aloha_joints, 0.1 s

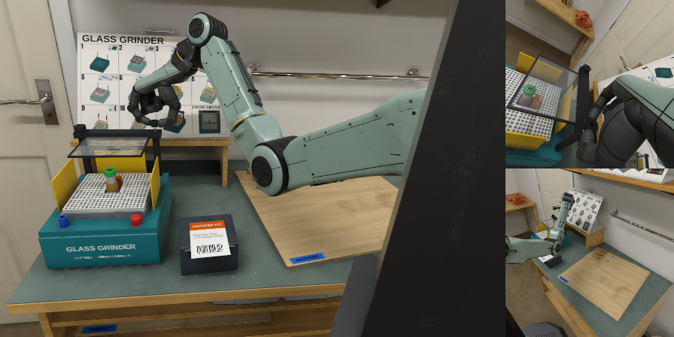R joints -63 51 83 25 -100 -28, 303 675 234, -1 5 -100, -24 97 5, 9, tips 23 36 129, 25 73 131, 8 54 76, -14 51 67. Torso joints 558. Base. Camera -291 122 509, 81 38 -44, 44 -90 5
[-1.107, 0.891, 1.448, 0.438, -1.749, -0.492, 0.07, 0.023, 0.036, 0.129, 0.025, 0.073, 0.131, 0.008, 0.054, 0.076, -0.014, 0.051, 0.067, 0.558, 0.000, 0.000, 0.000]

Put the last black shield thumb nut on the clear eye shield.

[-1.107, 0.889, 1.440, 0.438, -1.740, -0.497, 0.00, 0.023, 0.043, 0.126, 0.026, 0.065, 0.127, 0.008, 0.053, 0.076, -0.014, 0.051, 0.067, 0.558, 0.000, 0.000, 0.000]
